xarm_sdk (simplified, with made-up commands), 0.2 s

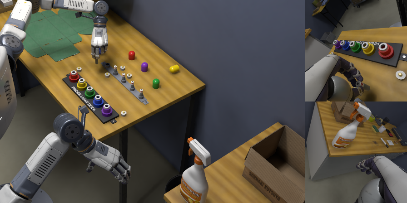R 564 -268 306, 0 0 -100, 100 0 0, 96, tips 15 -12 123, 21 106 124, 4 106 125, -13 107 122, -28 104 102. L 342 560 102, 0 1 -100, -12 99 1, 5, tips 16 -37 124, 24 -59 125, 6 -56 125, -10 -41 57, -22 -41 52. Base. Camera 747 -1085 1393, -5 73 -69, 99 12 5
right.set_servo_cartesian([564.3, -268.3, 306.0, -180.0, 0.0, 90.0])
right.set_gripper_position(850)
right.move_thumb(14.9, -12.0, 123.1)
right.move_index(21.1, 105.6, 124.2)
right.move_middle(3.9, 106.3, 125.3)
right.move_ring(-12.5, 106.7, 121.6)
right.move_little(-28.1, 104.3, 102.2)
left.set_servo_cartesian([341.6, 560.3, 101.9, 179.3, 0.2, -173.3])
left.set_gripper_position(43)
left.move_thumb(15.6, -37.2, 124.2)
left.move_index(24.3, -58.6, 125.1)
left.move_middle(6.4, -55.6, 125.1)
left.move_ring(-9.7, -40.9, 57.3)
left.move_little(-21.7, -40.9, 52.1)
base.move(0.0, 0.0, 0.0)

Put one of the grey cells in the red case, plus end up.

right.set_servo_cartesian([564.6, -267.8, 306.6, -180.0, 0.0, 90.0])
left.set_servo_cartesian([299.2, 517.5, 118.9, 180.0, 0.0, -181.3])
left.set_gripper_position(0)
left.move_thumb(16.2, -49.8, 119.9)
left.move_index(22.6, -50.9, 122.5)
left.move_middle(6.0, -49.1, 122.1)
left.move_ring(-9.8, -40.9, 57.1)
left.move_little(-21.6, -41.5, 50.8)
